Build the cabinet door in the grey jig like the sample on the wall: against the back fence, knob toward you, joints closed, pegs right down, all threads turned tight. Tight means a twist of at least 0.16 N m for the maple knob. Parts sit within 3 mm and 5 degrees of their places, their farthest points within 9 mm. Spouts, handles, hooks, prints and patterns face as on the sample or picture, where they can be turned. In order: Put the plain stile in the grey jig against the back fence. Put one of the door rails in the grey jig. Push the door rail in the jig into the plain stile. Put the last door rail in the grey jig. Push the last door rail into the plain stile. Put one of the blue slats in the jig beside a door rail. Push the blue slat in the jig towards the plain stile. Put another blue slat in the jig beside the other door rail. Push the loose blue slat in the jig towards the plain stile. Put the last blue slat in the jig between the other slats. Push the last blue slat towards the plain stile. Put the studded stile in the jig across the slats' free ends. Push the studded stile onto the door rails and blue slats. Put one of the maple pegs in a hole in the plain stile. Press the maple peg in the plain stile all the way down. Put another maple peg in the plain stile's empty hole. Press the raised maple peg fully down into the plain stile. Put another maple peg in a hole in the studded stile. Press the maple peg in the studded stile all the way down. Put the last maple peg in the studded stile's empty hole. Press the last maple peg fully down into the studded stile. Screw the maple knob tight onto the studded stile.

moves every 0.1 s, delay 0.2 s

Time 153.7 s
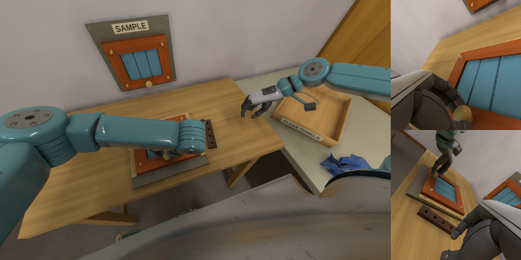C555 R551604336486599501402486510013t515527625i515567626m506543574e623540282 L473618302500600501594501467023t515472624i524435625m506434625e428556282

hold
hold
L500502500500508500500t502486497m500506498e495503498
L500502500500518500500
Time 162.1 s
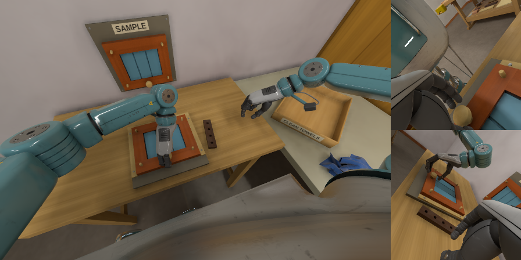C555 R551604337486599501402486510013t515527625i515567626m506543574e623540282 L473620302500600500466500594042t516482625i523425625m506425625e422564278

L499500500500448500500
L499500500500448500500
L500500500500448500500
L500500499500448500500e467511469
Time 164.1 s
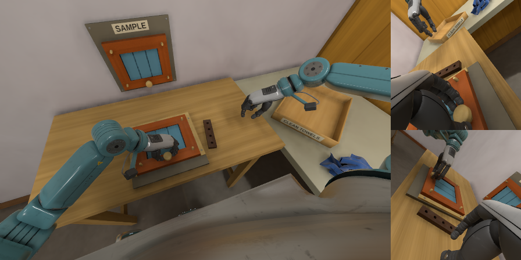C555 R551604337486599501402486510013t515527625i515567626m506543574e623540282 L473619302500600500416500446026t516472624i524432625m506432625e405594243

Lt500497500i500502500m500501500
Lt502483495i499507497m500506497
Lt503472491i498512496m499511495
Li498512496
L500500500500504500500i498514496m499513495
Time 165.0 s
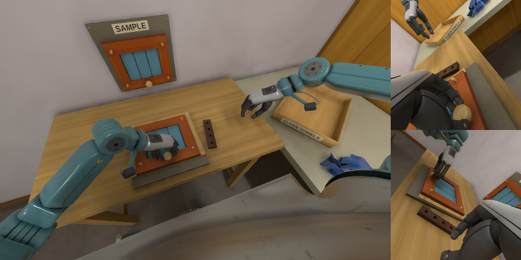C555 R551604337486599501402486510013t515527625i515567626m506543574e623540282 L473620302500600500408500461022t516471624i524434625m506434624e405593245

L501501500500551500500t500482494i498510497m500509496
L500501500500552500500t500484495i498508497m500507497
L500500500500553500500t500486496i499507498m500506498e518472539
L501500499500553500500t500487496e516460542
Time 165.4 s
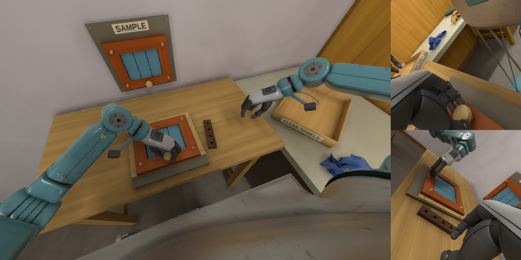C555 R551604337486599501401486510013t515527625i515567626m506543574e623540282 L473620302500600500406500533023t515472624i524434625m506434625e409585259

L501500500500552500500t500485496m500507498e519455540
L500500500500552500500t501484495e526456535
L500500500500552499500t501483495i498508498m500507497e531461529
L500500500500552500500e533468522
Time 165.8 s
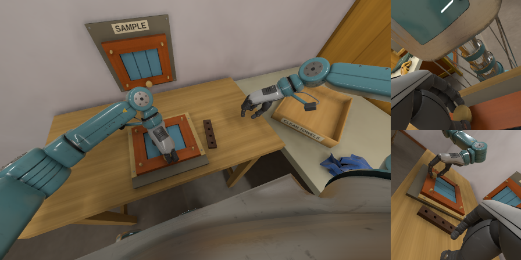C555 R551604336486599501401486510013t515527625i515567626m506543574e623540282 L473619302500600500448500585023t515472624i524434625m506434625e418567276

L500500500500552500500
L500500500500552500500
L500500500500552500500t501482495i499509498m500508497
L500500500500552500500
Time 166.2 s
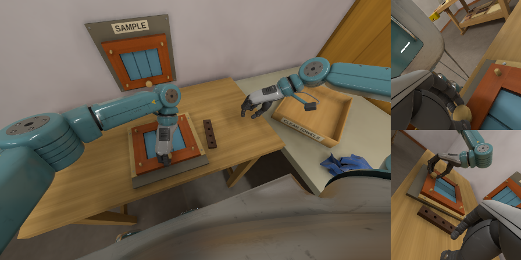C555 R551603336486599501402486510013t515527625i515567626m506543574e623540282 L473619302500600500532500595023t515472624i523434625m506434625e432557283

L500500500500552500500
L499501500500552500500t500483495e500499500
L499501500500551500500e494505498
L499501500499551500500t501484496i499507498m501507498e488505497
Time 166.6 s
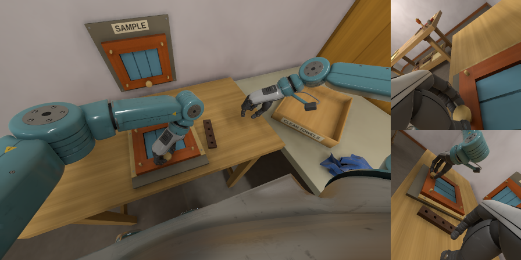C555 R551603336486599501402486510013t515527625i515567626m506543574e623540282 L473619302499600500589500545023t515472624i523434625m506434625e436554284

L499501500499552500500t501485496e482506496
L499501500500552500500m500506498e477506495
L500501500500551499500t501485496i499506498e476486499
L499501501500551499500
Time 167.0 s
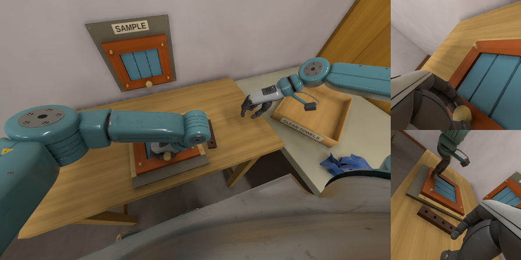C555 R551604337486599501402486510013t515527625i515567626m506543574e623540282 L473620302499600500595501470023t514472624i523435625m506434625e429556283

L499501501499552500500t501486496
L499501501499552500500e468476494
L499501501500551500500t501485496
L499501501500551499500t501484495e461481485
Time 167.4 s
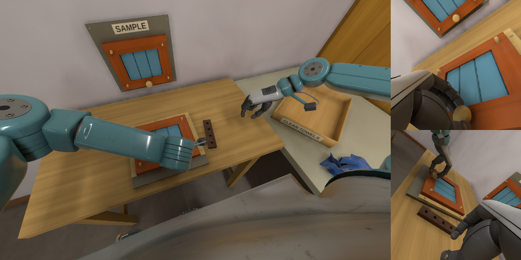C555 R551604337486599501402486510013t515527625i515567626m506543574e623540282 L473620302499600500547500412023t514473624i523435625m506435625e417545282

L499501501499552499500t501483495i499507498m500506498
L499501501499552500500t501482495e465481481
L500501501499552500500i499508498m500507497e465492478
L499501501499546499500e471499480
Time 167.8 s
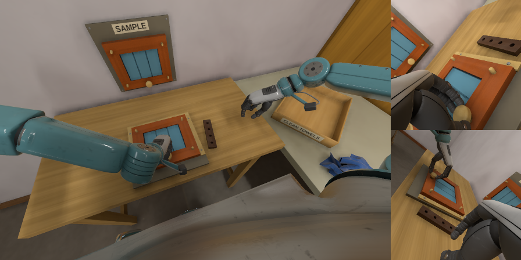C555 R551604337486599501402486510013t515527625i515567626m506543574e623540282 L473620302499600500482500402023t515472624i523434625m506434625e402536276

L499501501500533498500e484498488
L500501502500519499500e493497495
L500501502499508499500t500483495
hold
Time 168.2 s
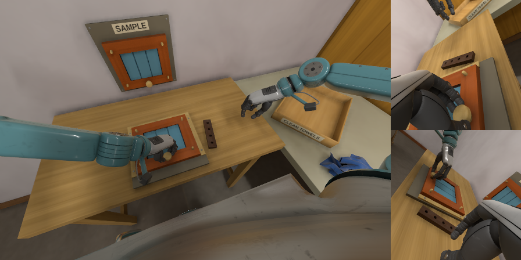C555 R551604336486599501402486510013t515527625i515567626m506543574e623540282 L473620302499600500430500429023t515472624i524434625m506434625e395534270

hold
L500501502500498500500t500486496i499506498m500506498
Lt500495499i500502500m500502500e497508498
Lt500501500i500499500m500499500
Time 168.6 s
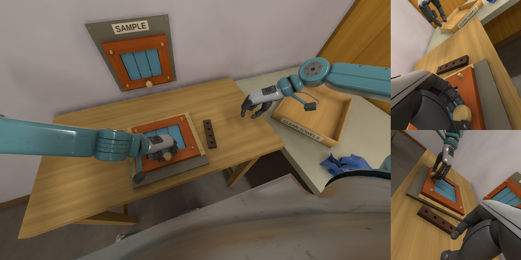C555 R551604337486599501402486510013t515527625i515567626m506543574e623540282 L473620302499600500427500431023t515472624i524434625m506434625e394534270

L500501501499497499500t500501500i500499500
L500501501499491499500t500501500i500498500m500498500e496515496
L500501501500482499500t500502500i500498500m500497500
L500500501500467500500t500505500i500495500m500495500
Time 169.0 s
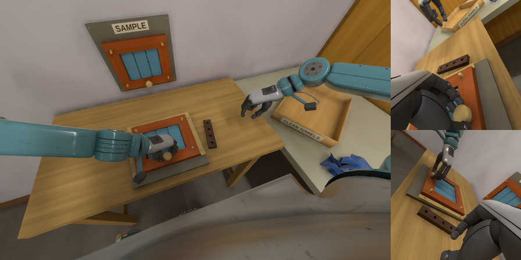C555 R551604336486599501402486510013t515527625i515567626m506543574e623540282 L473620302499600500429500429026t515474624i524433625m506433625e393538269

L501500501500454500500t500507500i500493500m500493500e516530508
L501500500500449500500e528526516
L501499500501448500500
L501499500501447500500
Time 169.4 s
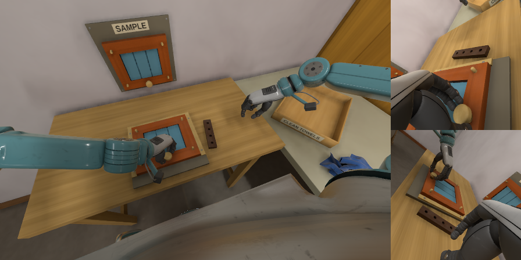C555 R551604337486599501402486510013t515527625i515567626m506543574e623540282 L473620302500600499475499403038t515480624i524427625m506427625e398551271

L501500500500447500500e544520517
L501501499500447501500m501500500e546502520
L501500499500448501500e547486521
L500499500500448501500
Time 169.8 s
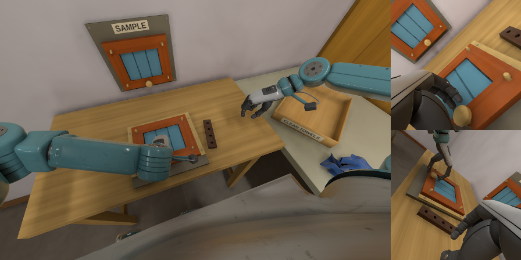C555 R551603336486599501401486510013t515527625i515567626m506543574e623540282 L473620302501600500558499418042t515482624i524425625m506425625e416558278

L500499501500447501500e533503507
L500501499500448500500e528498506
L501500500500448500500e524492506
L500499500500448500500e517496503
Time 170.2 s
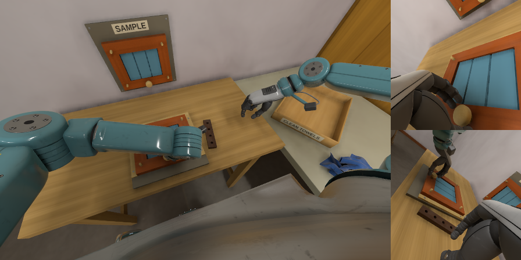C555 R551604337486599501401486510013t515527625i515567626m506543574e623540282 L473620302500600500596500473042t515482624i524425625m507425625e431556283

L500499500500448500500e511502501
L500500500500449500500
L500500500500449500500
L499500500500448501500e493508497
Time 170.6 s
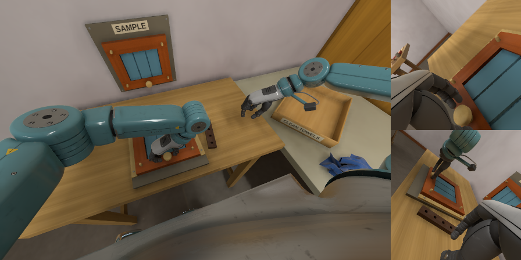C555 R551604336486599501402486510013t515527625i515567626m506543574e623540282 L473620302500600500582500557042t515482624i524425625m507425625e436557283

L499501500500448501500e486501498
L500501500501448500500
L500500500501448500500e471499495
L500500500500449500500
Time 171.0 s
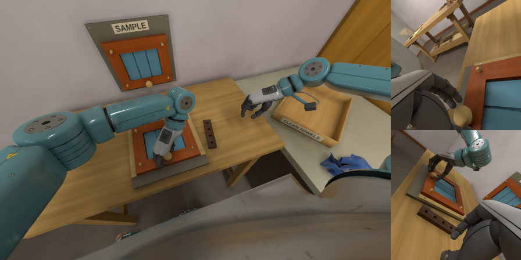C555 R551603336486599501402486510013t515527625i515567626m506543574e623540282 L473620302500600500528500596042t515482624i524425625m507425625e430559282

L499499500500449500500
L499500500500448500500
L499500500500448500500
L500501499500448500500
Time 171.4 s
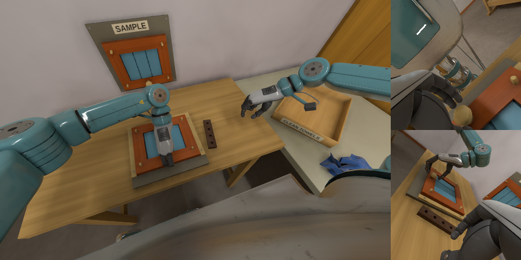C555 R551604337486599501402486510013t515527625i515567626m506543574e623540282 L473620302499600500445500583042t515482624i524425625m507425625e414561277

L500500499501448500500
L500500500501448500500e463506471
L500500500500451499500
L500500500500463499500
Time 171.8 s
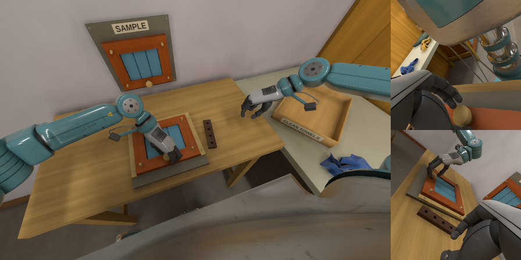C555 R551604337486599501402486510013t515527625i515567626m506543574e623540282 L473620302499600500405499530042t515482624i524425625m507425625e397563265

L501500499500476499500
L501500499500482499500e494506490
L500500500500483500500e496512488
L500500499500483500500e500520486
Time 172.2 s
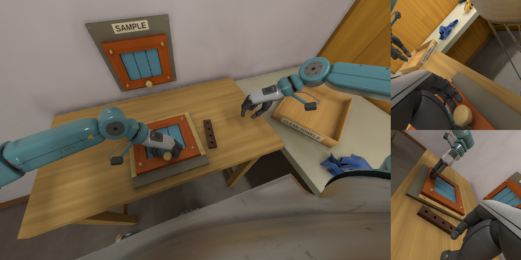C555 R551603336486599501402486510013t515527625i515567626m506543574e623540282 L473620302500600500402500481042t515482624i524425625m507425625e390564259

L502500499500483500500e511545477
L502500500500483500500e529568466
L499501500500483501500e541569463
L497502500500488501500e531542475
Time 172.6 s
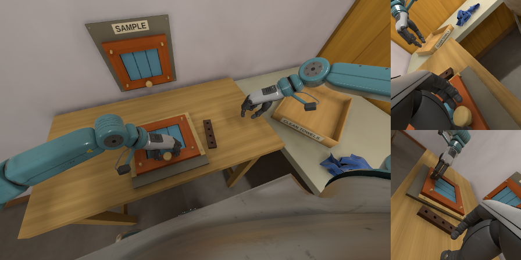C555 R551604336486599501402486510013t515527625i515567626m506543574e623540282 L474619302500600500410500457042t515482624i524425625m507425625e396582249

L498501500
hold
hold
L500500500t500498500i500502500m500502500e503503499
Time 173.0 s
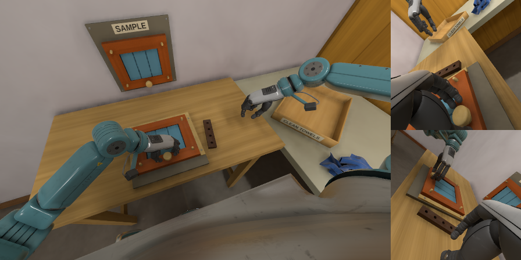C555 R551604337486599501402486510013t515527625i515567626m506543574e623540282 L473620302500600500417500445042t515482624i524425625m507425625e403593243

L500500501500501500500t500492500i500507500m500507500e505504499
Lt500495500i500505500m500505500e504503499
Lt501492498i499504499m499503499
Lt500500501i500501500m500501500
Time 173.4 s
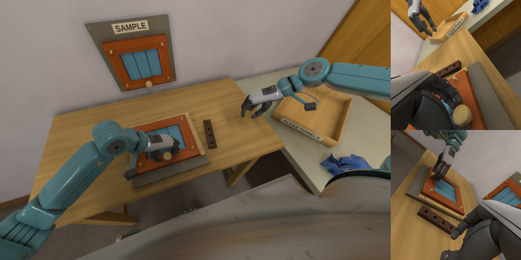C555 R551604336486599501402486510013t515527625i515567626m506543574e623540282 L473620302500600500416500446034t515478624i524429625m507429625e404594243

Lt500498500i500504500m500504500
Lt500504501i500503501m500503501
Lt500503500i500504500m500504500
Lt501491498m500503499
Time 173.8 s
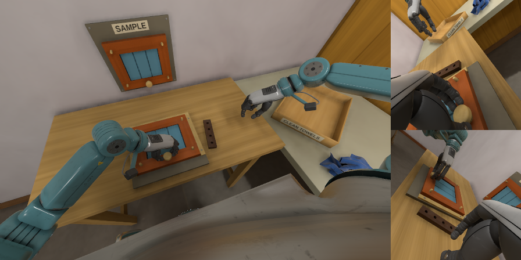C555 R551604337486599501402486510013t515527625i515567626m506543574e623540282 L473620302500600500416500446028t515476624i524433626m506433625e405594242

L499500500500501500500t502477494i499508497m499508496
L499500500500508500500t503468488i498513495m499513494e502500502
L500499500500517500500t502472490
L501500500500532500500t502474491i498515496
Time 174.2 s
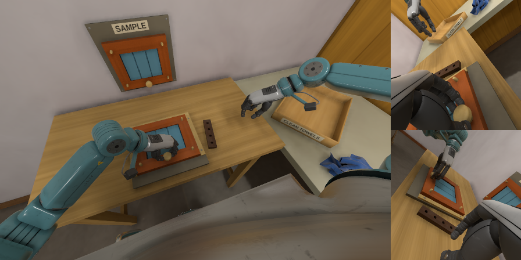C555 R551604337486599501402486510013t515527625i515567626m506543574e623540282 L473620302500600500414500450022t516472624i524434625m506435624e405594243

L501500500500545500500
L500500500500551500500t501476492i498513496m500512496
L500500500500552500500t501479493i498512496m500510496
L500500500500553500500t500482495i498510497m500509497
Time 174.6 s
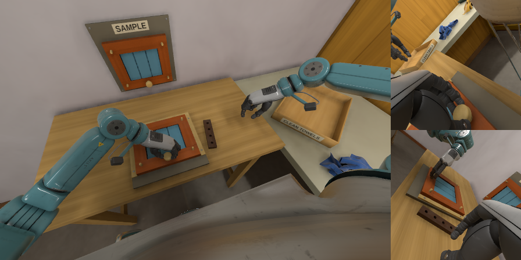C555 R551604336486599501401486510013t515527625i515567626m506543574e623540282 L473620302499600500400499507022t516471624i524434625m506435624e406588254

L501500500500553499500t500484495i499509497m500508497e518465541
L501500500500552499500t500485496e516454542
L500500500500552500500t500485496i499508498m500506498e522455537
L500500500500552500500e530460532
